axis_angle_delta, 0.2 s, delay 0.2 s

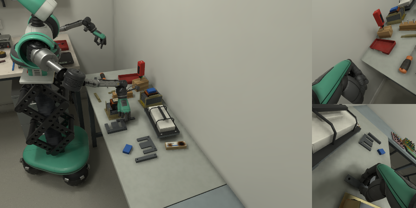R 494 -383 17, 0 8 -100, 5 -100 -8, 7, tips 15 38 123, 24 60 125, 6 60 124, -10 41 59, -21 39 54. L 409 323 195, 1 1 -100, -95 30 0, 0, tips 21 -44 81, 18 -47 124, 6 -44 75, -10 -40 66, -22 -39 59. Base. Camera 287 -1535 1005, 26 76 -59, 96 -27 8

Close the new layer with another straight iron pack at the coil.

right position: 0.0 0.0 0.3; rotation: -0.16 0.85 0.50 0.3; gripper: 0.0; thumb: 0.4 2.6 -1.2; index: -0.3 -1.3 -0.5; middle: -0.1 -1.4 -0.6; ring: -0.1 0.2 -0.2; little: 0.0 0.1 -0.2
left position: 0.1 0.0 0.0; thumb: 0.0 0.0 0.0; index: 0.0 -0.1 0.0; middle: 0.0 0.0 0.0; ring: 0.0 0.0 0.0; little: 0.0 0.0 0.0
base: 0.0 0.0 0.0
